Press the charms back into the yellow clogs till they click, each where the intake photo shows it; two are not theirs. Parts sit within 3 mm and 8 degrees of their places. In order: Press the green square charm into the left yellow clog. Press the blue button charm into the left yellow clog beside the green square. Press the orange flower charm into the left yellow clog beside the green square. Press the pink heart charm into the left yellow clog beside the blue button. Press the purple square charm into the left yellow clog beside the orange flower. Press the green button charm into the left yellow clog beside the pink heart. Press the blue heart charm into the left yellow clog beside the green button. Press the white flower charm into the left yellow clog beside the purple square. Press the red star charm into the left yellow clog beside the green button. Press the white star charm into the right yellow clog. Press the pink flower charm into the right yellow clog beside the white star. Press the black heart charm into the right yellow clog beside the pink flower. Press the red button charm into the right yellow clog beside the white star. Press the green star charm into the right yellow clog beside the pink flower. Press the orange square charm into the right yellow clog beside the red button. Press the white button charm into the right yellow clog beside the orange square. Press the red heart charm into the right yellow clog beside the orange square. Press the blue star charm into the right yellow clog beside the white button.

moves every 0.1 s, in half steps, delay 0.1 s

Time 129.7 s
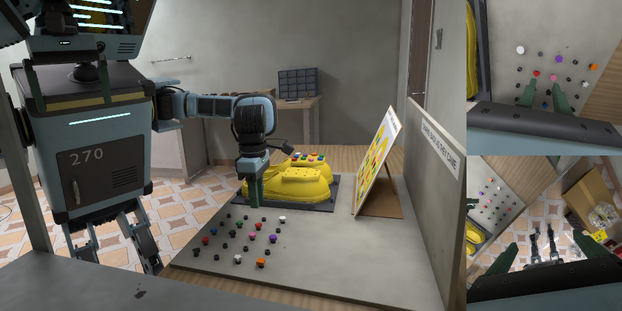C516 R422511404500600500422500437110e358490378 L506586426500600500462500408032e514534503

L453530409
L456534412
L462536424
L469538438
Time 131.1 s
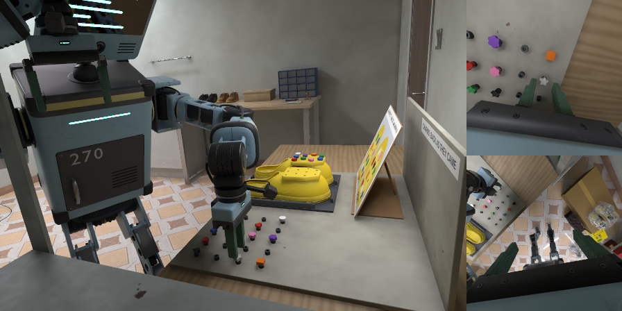C516 R422511404500600500422500437110e358490378 L494601403500600500462500407032e500541479

L500518500
L500510500
L500506500
hold
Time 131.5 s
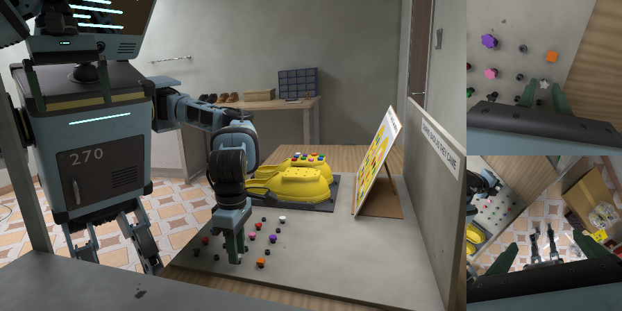C516 R422511404500600500422500437110e358490378 L494603403500600500462500407032e499542479

L502502501500500500468
hold
L500500500
hold
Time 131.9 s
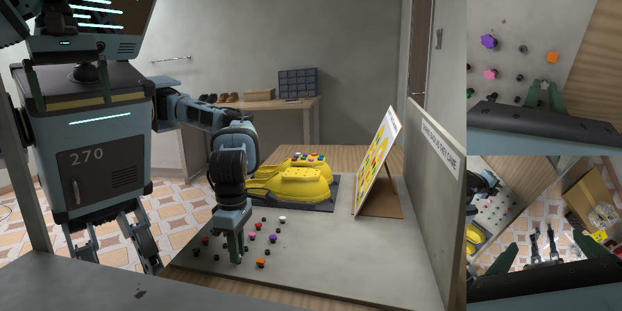C516 R422511404500600500422500437110e358490378 L494604403500600500462500407019e499542479

hold
hold
L502488501
L505474504
L519460521
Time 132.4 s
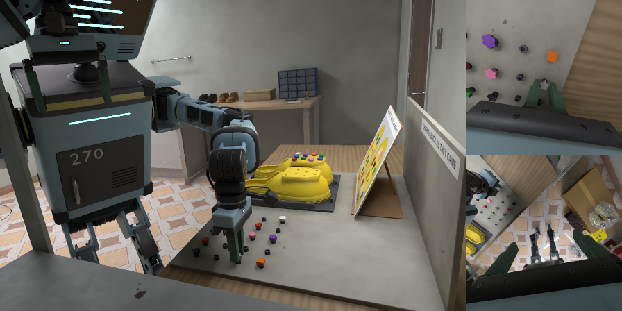C516 R422511404500600500422500437110e358490378 L494602403500600500462500407019e500542479

L535454542
L553454562
L562456572
L568460578
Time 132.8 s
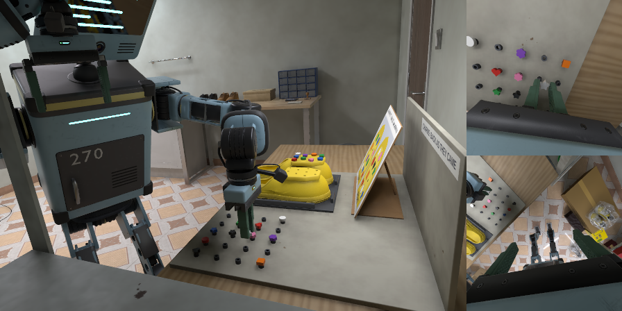C516 R422511404500600500422500437110e358490378 L503593413500600499462499407019e506538488

L568466580
L568470580501500498500
L570470582
L570472582
